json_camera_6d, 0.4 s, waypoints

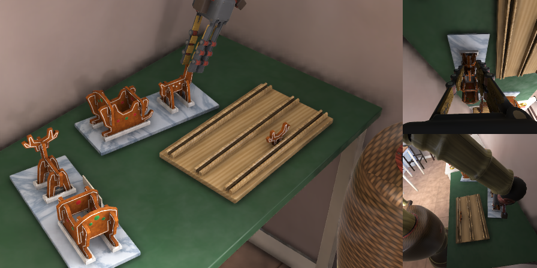R -23 -181 1619, -35 86 37, 61 51 -61, 31. Camera 997, 4 -78 -63
{"arm": {"position": [-0.023, -0.181, 1.619], "rotation": [0.712, -0.017, 0.702, 0.609, 0.511, -0.606], "gripper": 0.031}}

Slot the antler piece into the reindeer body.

{"arm": {"position": [0.017, -0.186, 1.580], "rotation": [0.703, -0.025, 0.711, 0.621, 0.507, -0.597], "gripper": 0.031}}
